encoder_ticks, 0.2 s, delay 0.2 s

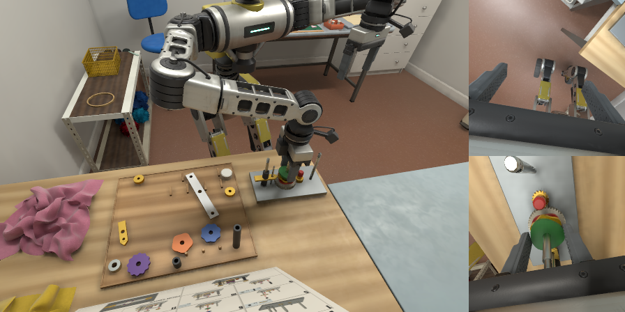R joints 92 34 -103 97 -90 78 -3, 453 -128 69, 0 0 -100, 92 -40 0, 47. L joints 112 49 -88 116 111 -100 69, 362 178 256, 0 0 -100, 0 -100 0, 110. Torso joints 355. Base. Camera 741 -510 571, -59 40 -71, 54 84 2
3100,2430,878,3155,1029,2941,2015,47,3319,2609,1047,3370,3313,910,2835,110,355,0,0,2048

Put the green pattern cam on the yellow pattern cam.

3097,2430,877,3155,1025,2937,2015,37,3319,2609,1047,3370,3313,910,2835,110,355,0,0,2048
